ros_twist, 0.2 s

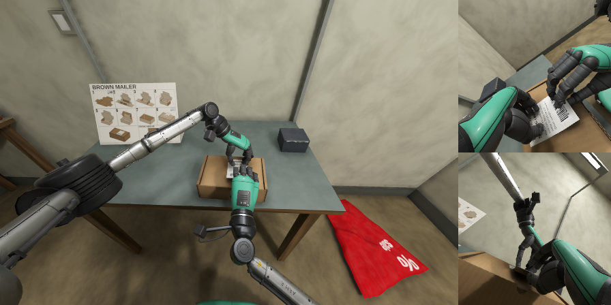R 480 -6 905, 89 4 -46, 46 -11 88, 14, tips 15 32 124, 22 60 125, 4 61 125, -13 61 121, -27 61 109. L 550 -11 892, -7 0 -100, -3 100 0, 24, tips 15 -27 124, 21 -66 125, 4 -66 125, -12 -67 121, -27 -69 110. Base. Camera 144 4 1300, 75 4 -66, 4 -100 -1

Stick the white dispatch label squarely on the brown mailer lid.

right_twist: {linear: {x: 0.000, y: -0.001, z: 0.006}, angular: {x: 0.00, y: 0.00, z: 0.00}}
right_gripper: {position: 0.019}
right_thumb: {thumb_x: -0.001, thumb_y: -0.008, thumb_z: -0.001}
right_index: {index_x: 0.000, index_y: 0.000, index_z: 0.000}
right_middle: {middle_x: 0.000, middle_y: 0.000, middle_z: 0.000}
right_ring: {ring_x: 0.000, ring_y: 0.000, ring_z: 0.000}
right_little: {little_x: 0.000, little_y: 0.005, little_z: 0.000}
left_twist: {linear: {x: 0.000, y: 0.000, z: 0.000}, angular: {x: 0.00, y: 0.00, z: 0.00}}
left_gripper: {position: 0.030}
left_thumb: {thumb_x: 0.000, thumb_y: 0.000, thumb_z: 0.000}
left_index: {index_x: 0.000, index_y: 0.000, index_z: 0.000}
left_middle: {middle_x: 0.000, middle_y: 0.000, middle_z: 0.000}
left_ring: {ring_x: 0.000, ring_y: 0.000, ring_z: 0.000}
left_little: {little_x: 0.000, little_y: 0.000, little_z: 0.000}
cmd_vel: {linear: {x: 0.000, y: 0.000}, angular: {z: 0.00}}
